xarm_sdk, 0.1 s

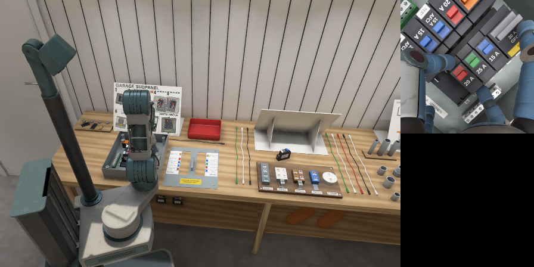R 202 464 875, -10 30 -95, 91 -35 -21, 52, tips 0 -37 156, 98 0 156, 0 34 156, -98 0 155. Base. Camera 173 -675 1939, 22 73 -65, 96 -28 1
arm.set_servo_cartesian([201.7, 463.7, 874.6, -167.8, -13.7, 66.2])
arm.set_gripper_position(275)
arm.move_thumb(0.0, -37.0, 156.4)
arm.move_index(97.5, 0.0, 155.5)
arm.move_middle(0.0, 33.8, 156.3)
arm.move_ring(-97.6, 0.0, 155.5)
base.move(0.0, 0.0, 0.0)

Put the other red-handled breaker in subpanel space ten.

arm.set_servo_cartesian([201.1, 463.5, 907.0, -167.7, -13.8, 66.2])
arm.set_gripper_position(282)
arm.move_thumb(0.0, -37.2, 156.4)
arm.move_index(100.3, 0.0, 154.1)
arm.move_middle(0.0, 35.5, 156.2)
arm.move_ring(-100.4, 0.0, 154.0)
